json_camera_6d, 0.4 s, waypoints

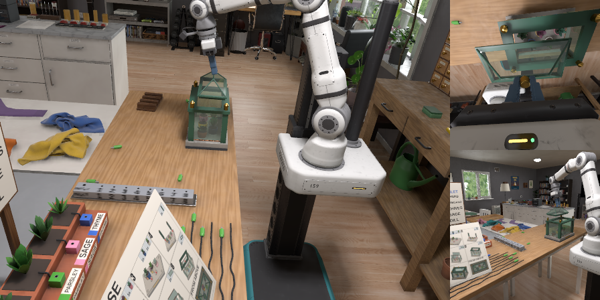R -40 -301 1352, 18 85 49, 0 -50 87, 19. Base. Camera 733, 8 -86 -50
{"arm": {"position": [-0.040, -0.301, 1.352], "rotation": [-0.984, 0.152, 0.089, 0.002, -0.497, 0.868], "gripper": 0.019}, "base": [0.000, 0.000, 0.000]}

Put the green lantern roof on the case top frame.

{"arm": {"position": [-0.052, -0.325, 1.410], "rotation": [-0.985, 0.151, 0.088, 0.001, -0.503, 0.864], "gripper": 0.009}, "base": [0.000, 0.000, 0.000]}
